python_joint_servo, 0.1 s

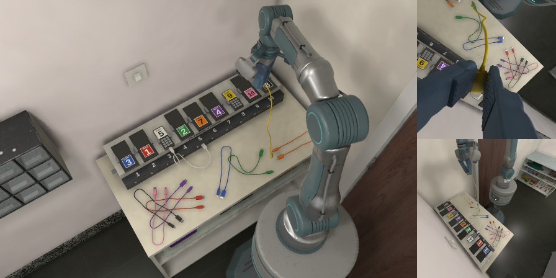R joints 18 5 99 8 83 -43, 443 -100 1379, -6 17 -98, -39 90 18, 14. Torso joints 346. Base. Camera -120 429 2403, 42 -24 -88, -55 -84 -3
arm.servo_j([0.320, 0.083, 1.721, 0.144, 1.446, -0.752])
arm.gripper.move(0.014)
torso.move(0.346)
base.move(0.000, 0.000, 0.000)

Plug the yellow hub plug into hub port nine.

arm.servo_j([0.319, 0.078, 1.724, 0.144, 1.442, -0.752])
arm.gripper.move(0.005)
